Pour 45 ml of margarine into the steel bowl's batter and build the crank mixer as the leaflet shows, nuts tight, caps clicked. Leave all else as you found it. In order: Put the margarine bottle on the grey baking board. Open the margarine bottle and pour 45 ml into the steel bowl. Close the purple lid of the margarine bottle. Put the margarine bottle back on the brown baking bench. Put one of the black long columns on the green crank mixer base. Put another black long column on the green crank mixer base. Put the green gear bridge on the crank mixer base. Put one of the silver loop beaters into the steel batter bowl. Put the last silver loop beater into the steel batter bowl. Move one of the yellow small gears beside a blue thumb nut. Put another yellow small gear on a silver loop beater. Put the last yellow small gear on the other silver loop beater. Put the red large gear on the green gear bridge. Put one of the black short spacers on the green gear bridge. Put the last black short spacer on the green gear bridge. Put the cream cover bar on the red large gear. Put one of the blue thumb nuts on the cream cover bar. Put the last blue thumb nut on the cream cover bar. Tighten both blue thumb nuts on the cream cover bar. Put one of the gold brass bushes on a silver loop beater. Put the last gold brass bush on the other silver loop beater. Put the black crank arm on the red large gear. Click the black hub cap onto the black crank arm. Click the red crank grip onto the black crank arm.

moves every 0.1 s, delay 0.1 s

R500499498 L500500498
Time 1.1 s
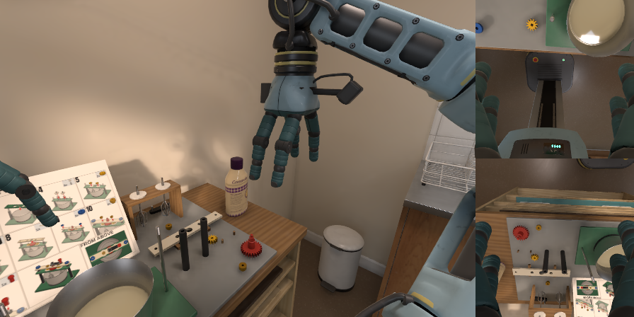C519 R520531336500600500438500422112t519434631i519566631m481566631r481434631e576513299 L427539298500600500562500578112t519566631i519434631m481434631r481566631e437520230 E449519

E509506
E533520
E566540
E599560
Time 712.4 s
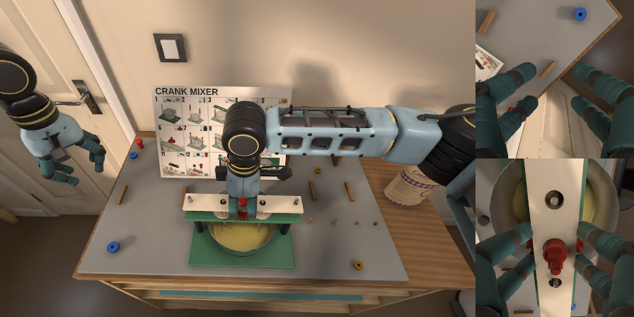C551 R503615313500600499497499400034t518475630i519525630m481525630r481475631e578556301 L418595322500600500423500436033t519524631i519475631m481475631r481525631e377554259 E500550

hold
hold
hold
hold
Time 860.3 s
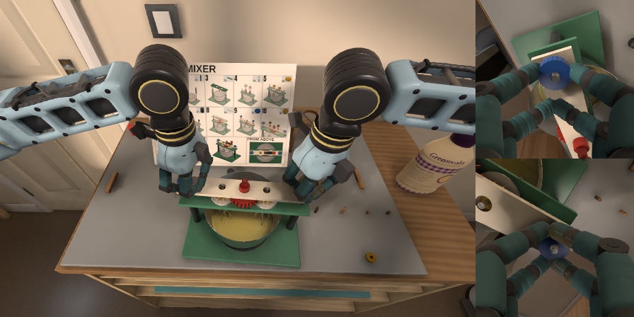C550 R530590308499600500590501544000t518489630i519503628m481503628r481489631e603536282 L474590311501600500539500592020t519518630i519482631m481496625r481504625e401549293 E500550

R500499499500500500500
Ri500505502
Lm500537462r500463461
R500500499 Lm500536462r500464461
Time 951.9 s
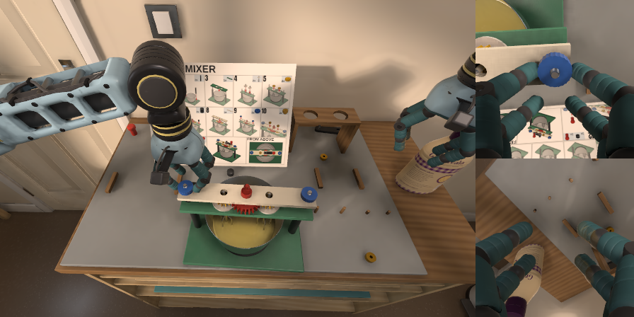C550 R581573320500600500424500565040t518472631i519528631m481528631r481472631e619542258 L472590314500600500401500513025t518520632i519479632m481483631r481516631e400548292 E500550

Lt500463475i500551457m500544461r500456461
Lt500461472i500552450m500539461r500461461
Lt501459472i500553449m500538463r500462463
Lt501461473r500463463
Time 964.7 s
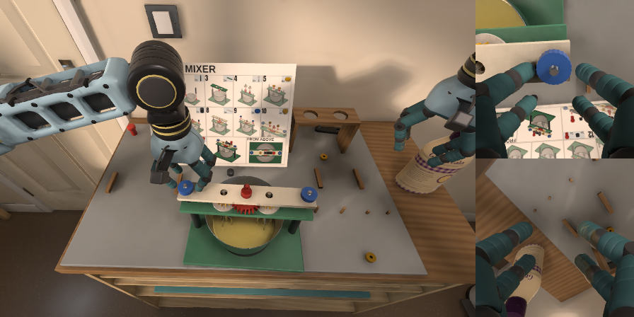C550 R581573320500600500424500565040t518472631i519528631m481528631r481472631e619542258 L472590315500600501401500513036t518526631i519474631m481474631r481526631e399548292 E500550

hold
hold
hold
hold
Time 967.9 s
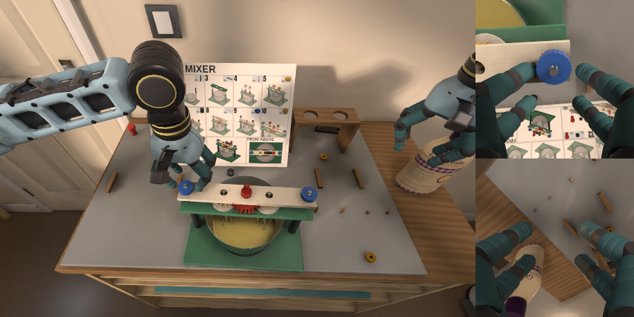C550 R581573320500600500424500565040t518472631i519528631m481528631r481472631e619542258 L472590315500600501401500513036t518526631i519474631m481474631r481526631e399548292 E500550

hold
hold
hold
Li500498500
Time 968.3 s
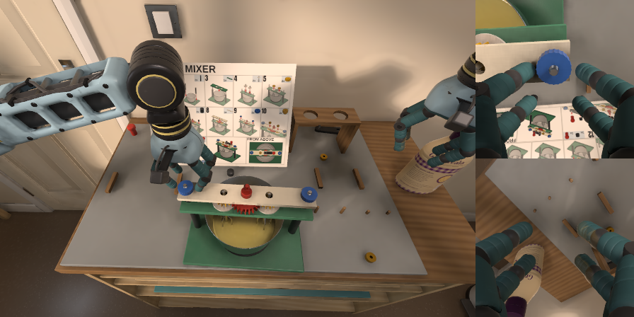C550 R581573320500600500424500565040t518472631i519528631m481528631r481472631e619542258 L472590315500600501401500513036t518526631i519474631m481474631r481526631e399548292 E500550

hold
hold
hold
hold
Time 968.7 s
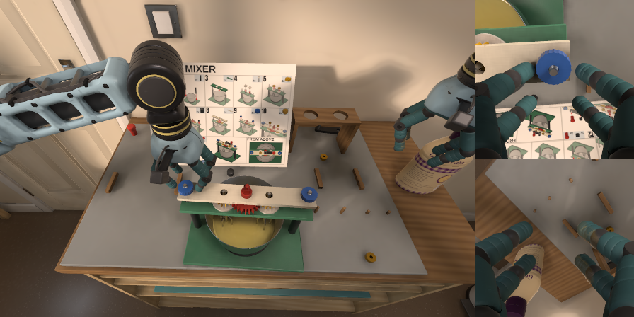C550 R581573320500600500424500565040t518472631i519528631m481528631r481472631e619542258 L472590315500600501401500513036t518526631i519474631m481474631r481526631e399548292 E500550

hold
hold
hold
hold
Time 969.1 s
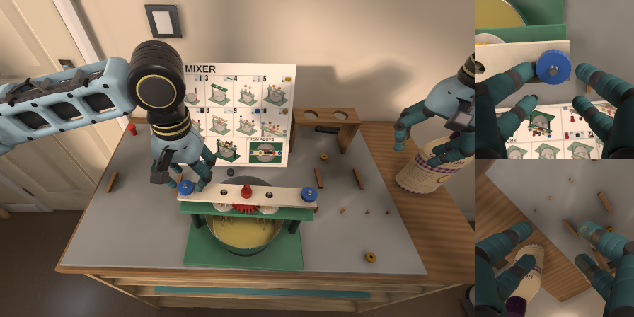C550 R581573320500600500424500565040t518472631i519528631m481528631r481472631e619542258 L472590315500600501401500513036t518526631i519474631m481474631r481526631e399548292 E500550

hold
hold
Li500499500
hold
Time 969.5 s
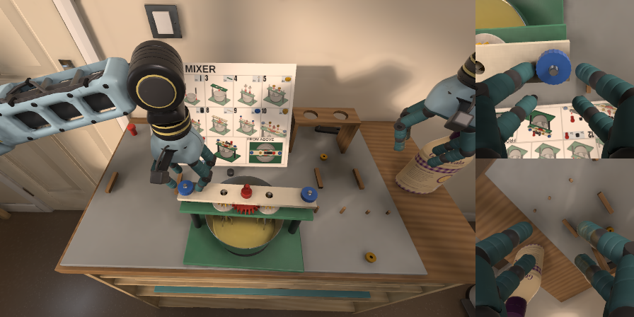C550 R581573320500600500424500565040t518472631i519528631m481528631r481472631e620542258 L472590315500600501401500513036t518526631i519474631m481474631r481526631e399548292 E500550

hold
hold
hold
hold
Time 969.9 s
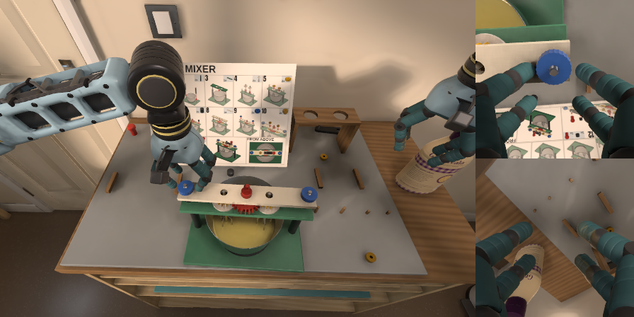C550 R581573320500600500424500565040t518472631i519528631m481528631r481472631e619542258 L472590315500600501401500513036t518526631i519474631m481474631r481526631e399548292 E500550

hold
hold
hold
hold
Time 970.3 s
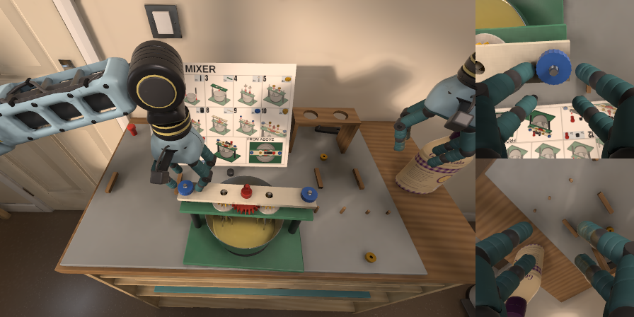C550 R581573320500600500424500565040t518472631i519528631m481528631r481472631e619542258 L472590315500600501401500513036t518526631i519474631m481474631r481526631e399548292 E500550

hold
hold
hold
hold
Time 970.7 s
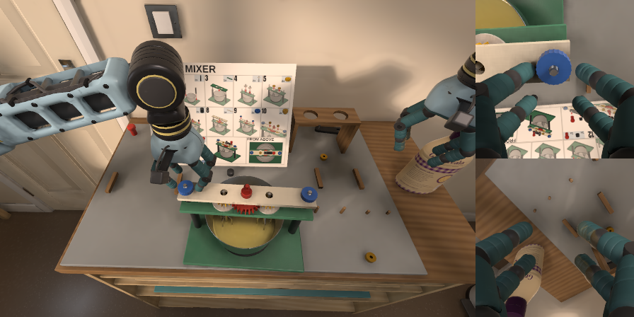C550 R581573320500600500424500565040t518472631i519528631m481528631r481472631e619542258 L472590315500600501401500513036t518526631i519474631m481474631r481526631e399548292 E500550

hold
hold
hold
hold
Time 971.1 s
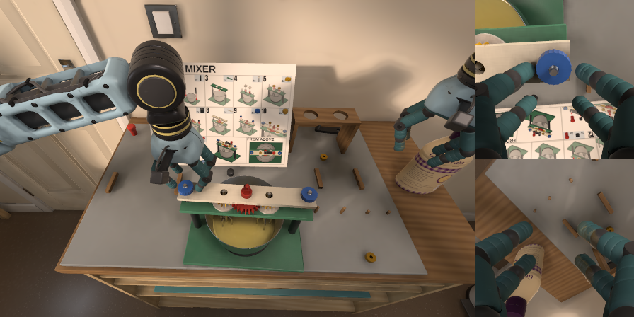C550 R581573320500600500424500565040t518472631i519528631m481528631r481472631e619542258 L472590315500600501401500513036t518526631i519474631m481474631r481526631e399548292 E500550

hold
hold
hold
hold
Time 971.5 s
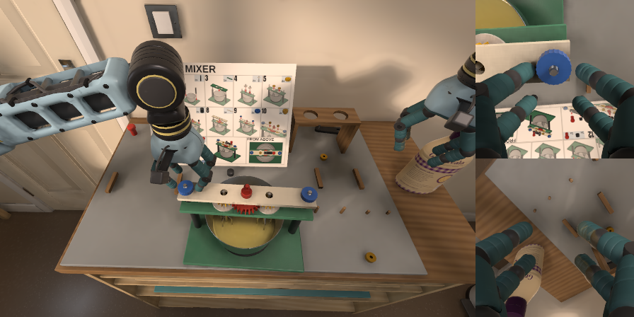C550 R581573320500600500424500565040t518472631i519528631m481528631r481472631e619542258 L472590315500600501401500513036t518526631i519474631m481474631r481526631e399548292 E500550

hold
hold
hold
hold
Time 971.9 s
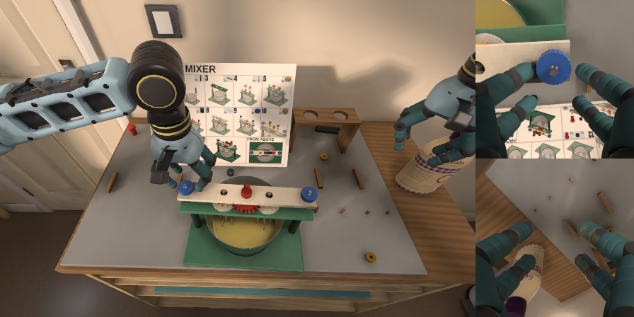C550 R581573320500600500424500565040t518472631i519528631m481528631r481472631e619542258 L472590315500600501401500513036t518526631i519474631m481474631r481526631e399548292 E500550

hold
hold
hold
hold
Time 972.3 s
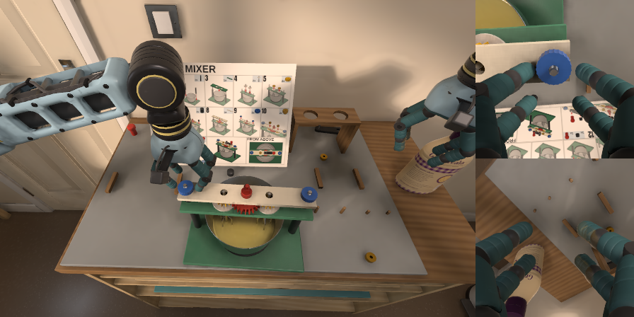C550 R581573320500600500424500565040t518472631i519528631m481528631r481472631e619542258 L472590315500600501401500513036t518526631i519474631m481474631r481526631e399548292 E500550

hold
hold
hold
hold
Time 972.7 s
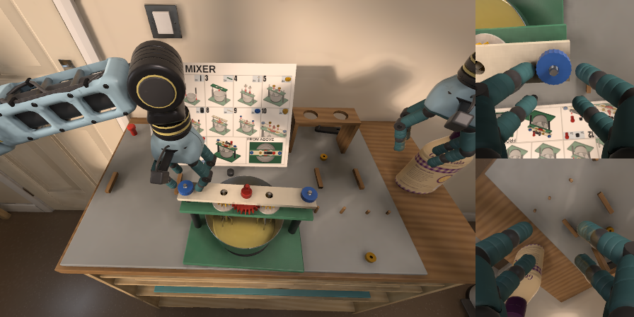C550 R581573320500600500424500565040t518472631i519528631m481528631r481472631e619542258 L472590315500600501401500513036t518526631i519474631m481474631r481526631e399548292 E500550

hold
hold
hold
hold
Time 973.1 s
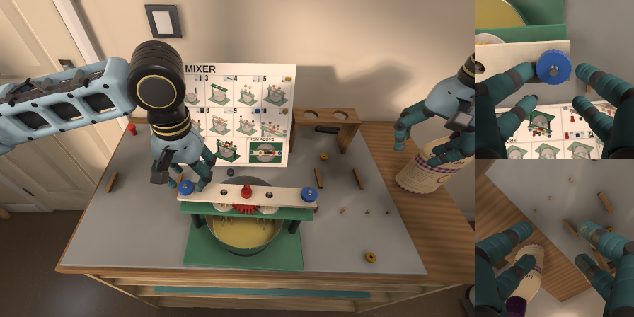C550 R581573320500600500424500565040t518472631i519528631m481528631r481472631e619542258 L472590315500600501401500513036t518526631i519474631m481474631r481526631e399548292 E500550

hold
Li500498501
hold
hold
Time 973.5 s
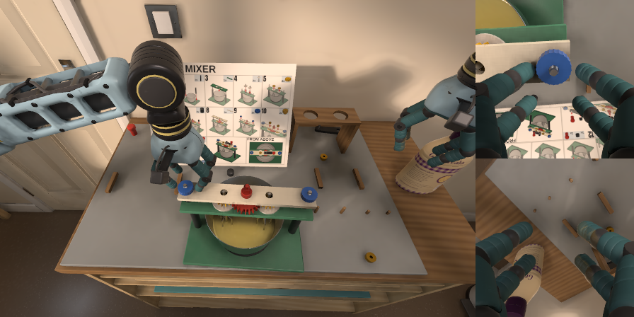C550 R581573320500600500424500565040t518472631i519528631m481528631r481472631e619542258 L472590315500600501401500513036t518526631i519474631m481474631r481526631e399548292 E500550

hold
hold
hold
Li500499500
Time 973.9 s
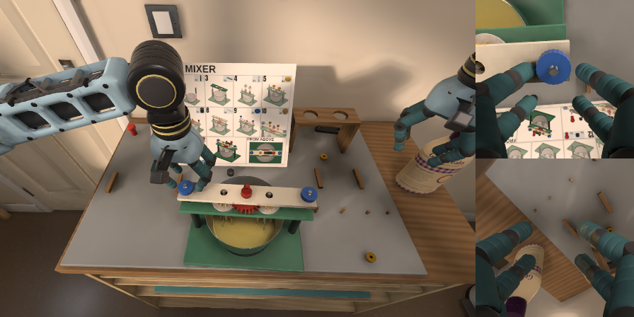C550 R581573320500600500424500565040t518472631i519528631m481528631r481472631e620542258 L472590315500600501401500513036t518526631i519474631m481474631r481526631e399548292 E500550

hold
L500500498
L500498495
L500498493499500500500
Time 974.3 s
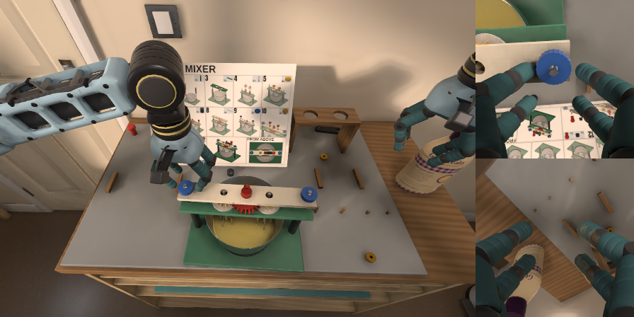C550 R581573320500600500424500565040t518472631i519528631m481528631r481472631e619542258 L472590315500600501401500513036t518526631i519474631m481474631r481526631e399548292 E500550

L500498494
Li500501500
hold
hold
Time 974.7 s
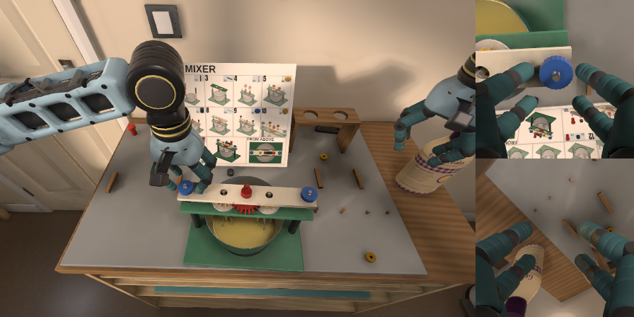C550 R581573320500600500424500565040t518472631i519528631m481528631r481472631e619542258 L472590313500600500401500513036t518526631i519474631m481474631r481526631e399548292 E500550

hold
hold
hold
hold
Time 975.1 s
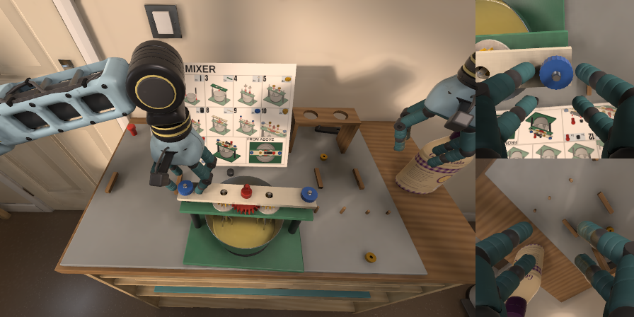C550 R581573320500600500424500565040t518472631i519528631m481528631r481472631e619542258 L472590313500600500401500513036t518526631i519474631m481474631r481526631e399548292 E500550

hold
hold
hold
hold
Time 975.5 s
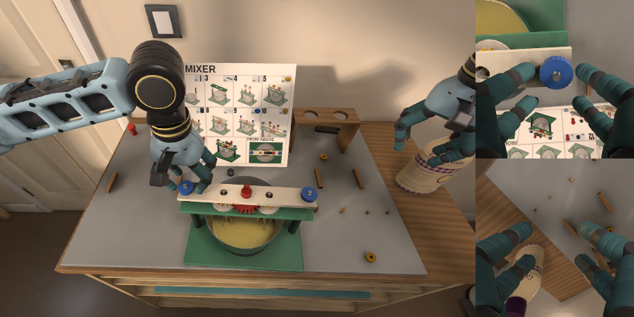C550 R581573320500600500424500565040t518472631i519528631m481528631r481472631e619542258 L472590313500600500401500513036t518526631i519474631m481474631r481526631e399548292 E500550

hold
hold
hold
hold
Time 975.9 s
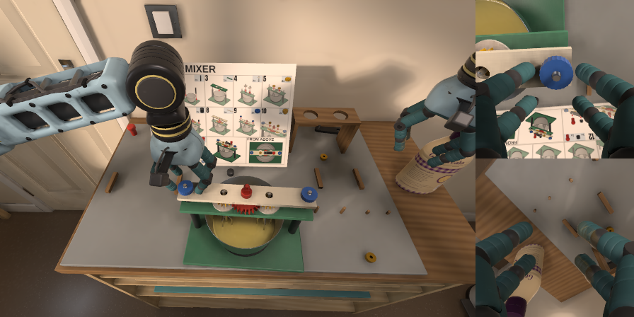C550 R581573320500600500424500565040t518472631i519528631m481528631r481472631e619542258 L472590313500600500401500513036t518526631i519474631m481474631r481526631e399548292 E500550

hold
hold
hold
hold
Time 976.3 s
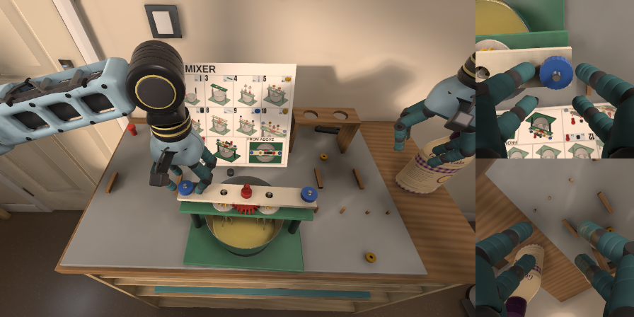C550 R581573320500600500424500565040t518472631i519528631m481528631r481472631e619542258 L472590313500600500401500513036t518526631i519474631m481474631r481526631e399548292 E500550

hold
hold
hold
hold
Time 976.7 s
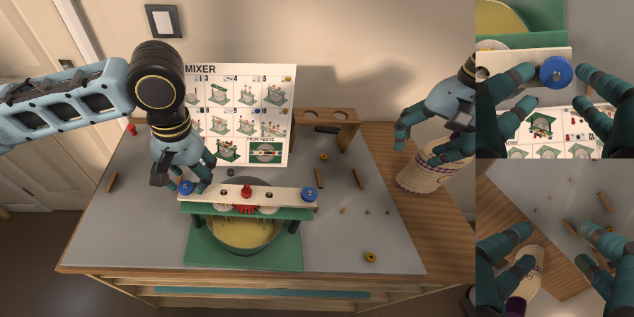C550 R581573320500600500424500565040t518472631i519528631m481528631r481472631e619542258 L472590313500600500401500513036t518526631i519474631m481474631r481526631e399548292 E500550

hold
hold
hold
hold
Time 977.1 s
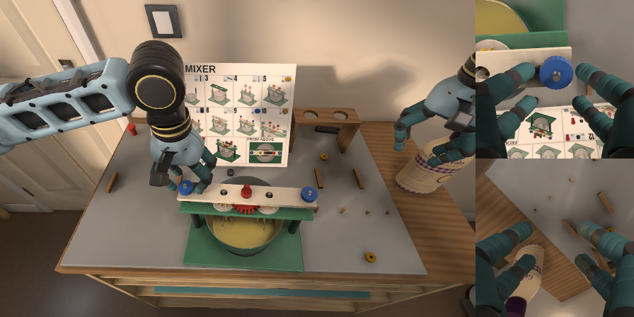C550 R581573320500600500424500565040t518472631i519528631m481528631r481472631e619542258 L472590313500600500401500513036t518526631i519474631m481474631r481526631e399548292 E500550

hold
hold
hold
hold
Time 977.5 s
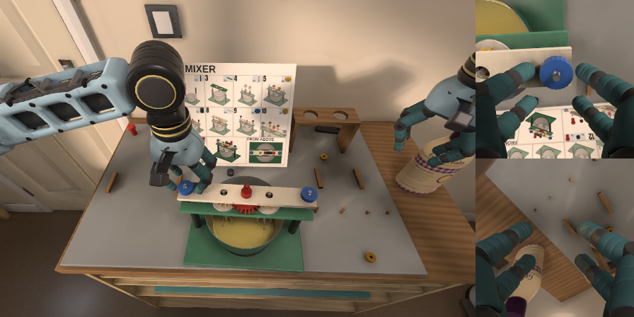C550 R581573320500600500424500565040t518472631i519528631m481528631r481472631e619542258 L472590313500600500401500513036t518526631i519474631m481474631r481526631e399548292 E500550

hold
hold
hold
hold
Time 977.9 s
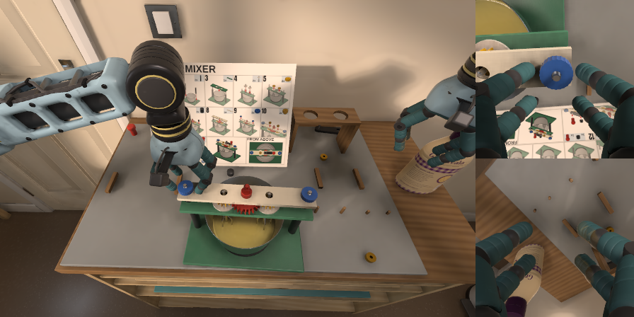C550 R581573320500600500424500565040t518472631i519528631m481528631r481472631e619542258 L472590313500600500401500513036t518526631i519474631m481474631r481526631e399548292 E500550

hold
hold
hold
hold
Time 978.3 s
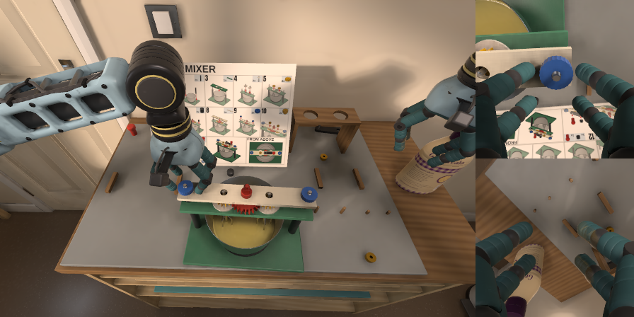C550 R581573320500600500424500565040t518472631i519528631m481528631r481472631e619542258 L472590313500600500401500513036t518526631i519474631m481474631r481526631e399548292 E500550

hold
hold
hold
hold
